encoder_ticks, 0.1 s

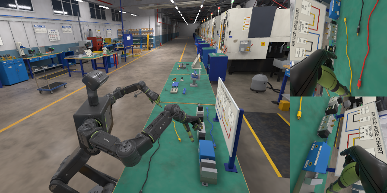R joints 95 43 -73 87 70 -66 -20, 633 -213 202, 46 -32 -83, 59 81 1, 72, tips 15 -12 123, 15 106 124, 6 44 75, -10 40 66, -21 39 60. L joints 33 79 -11 122 81 -69 -28, 451 354 142, 41 30 -86, -60 80 0, 72, tips 15 12 123, 15 -106 124, 6 -43 74, -10 -40 66, -21 -39 60. Torso joints 345. Base. Camera 373 -996 743, -2 93 -36, 100 0 -5
3126,2541,1217,3042,2849,1297,1822,72,15,-12,123,15,106,124,6,44,75,-10,40,66,-21,39,60,2422,2948,1921,3432,2965,1267,1735,72,15,12,123,15,-106,124,6,-43,74,-10,-40,66,-21,-39,60,345,0,0,2048

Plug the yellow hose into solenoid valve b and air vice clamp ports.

3127,2538,1216,3037,2862,1279,1825,71,15,-12,123,16,106,124,6,43,75,-10,41,66,-21,39,60,2422,2948,1921,3432,2965,1267,1735,72,15,12,123,16,-106,124,6,-43,74,-10,-40,66,-21,-39,60,345,0,0,2048
